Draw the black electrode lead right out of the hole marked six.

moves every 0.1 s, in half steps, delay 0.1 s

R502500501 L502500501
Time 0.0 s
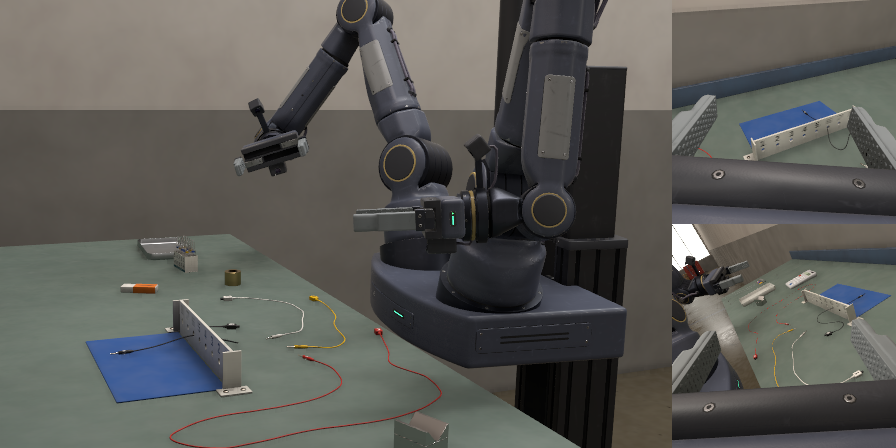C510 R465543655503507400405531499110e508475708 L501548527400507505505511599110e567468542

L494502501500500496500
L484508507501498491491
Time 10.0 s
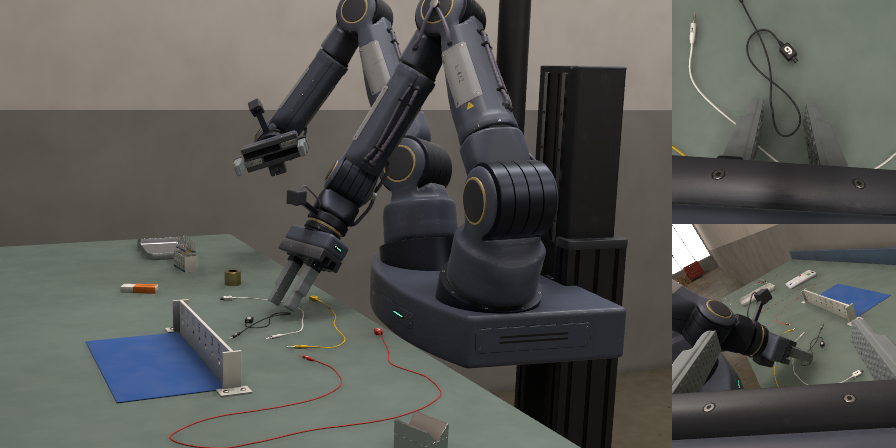C510 R465543655503507400405531499110e508475708 L474594597454581463438500578040e541480622

L506420501496500507540
L506404501492500509540
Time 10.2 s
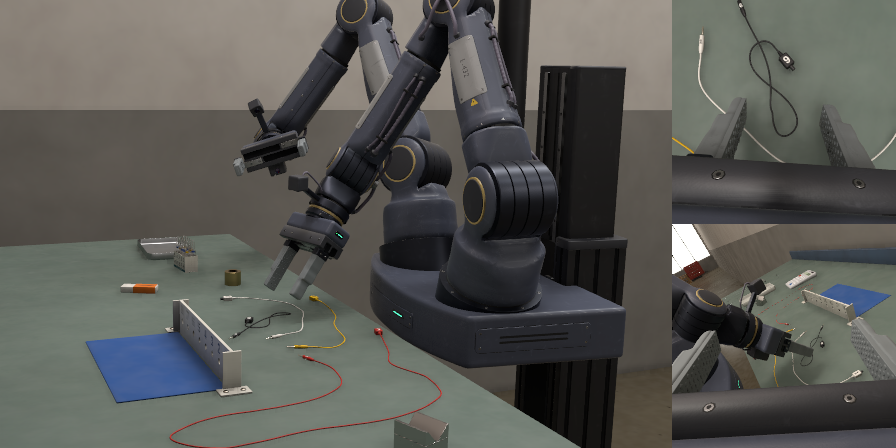C510 R465543655503507400405531499110e508475708 L474585597452579462438500578076e546473613

L506394501492500509534
L506406501492500509500e559472447
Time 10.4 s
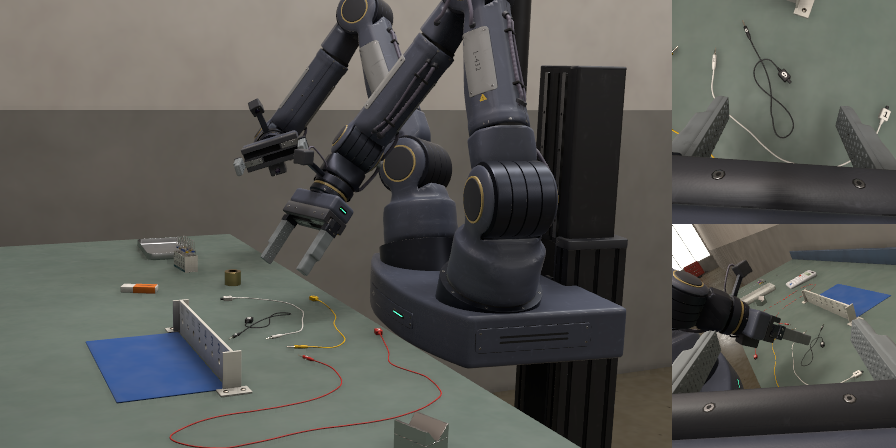C510 R465543655503507400405531499110e508475708 L475576597450577460438500578097e549471609

L506420501493500507500e547482461
L503440502496498507500e531488469
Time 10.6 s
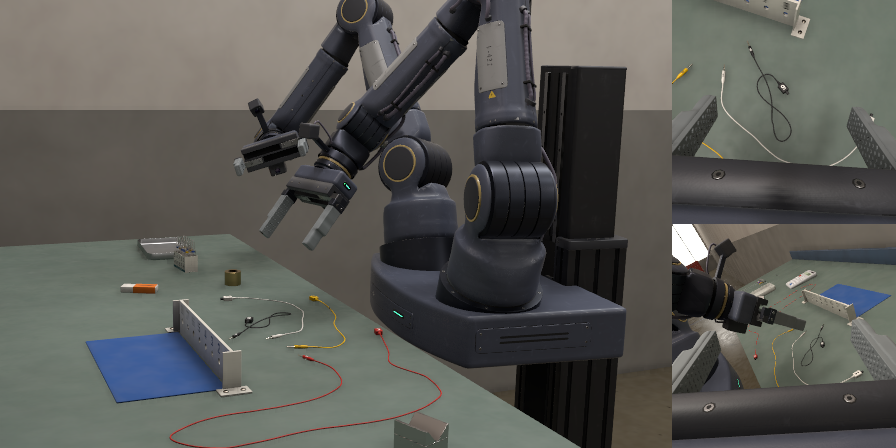C510 R465543655503507400405531499110e508475708 L475566597447574458438500579110e556467602

L503462499497498505500
L501480498
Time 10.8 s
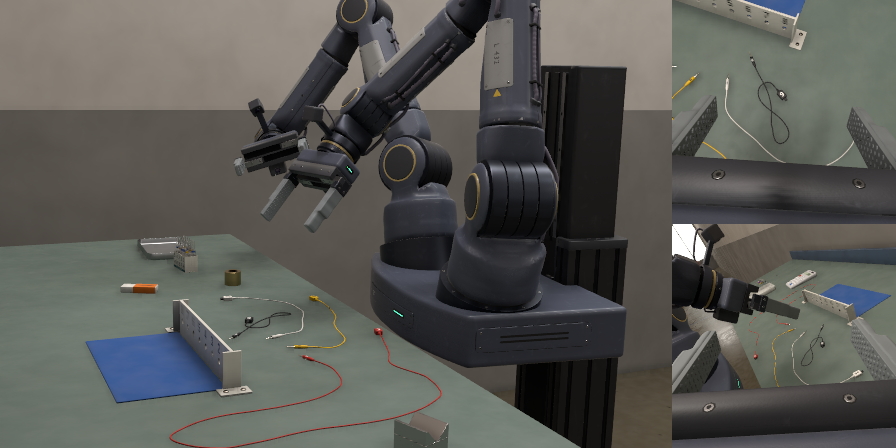C510 R465543655503507400405531499110e508475708 L476561598446573457438500578110e559466598

L503490499
hold
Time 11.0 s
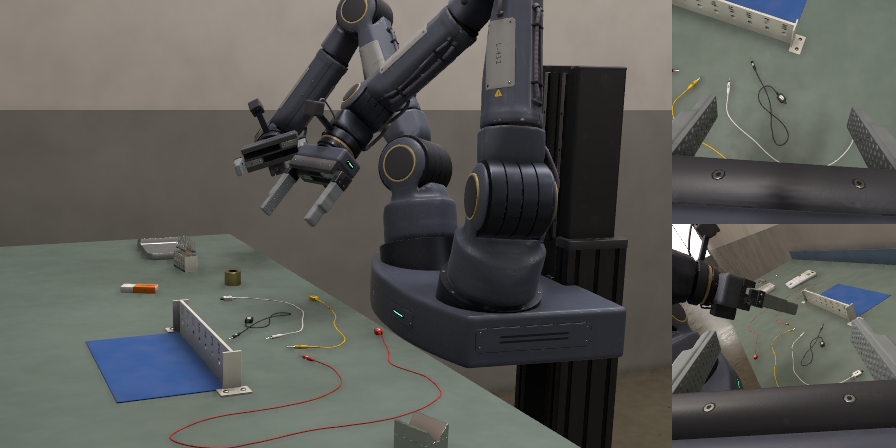C510 R465543655503507400405531499110e508475708 L476559598446572457438500578110e560465597

hold
L501500498
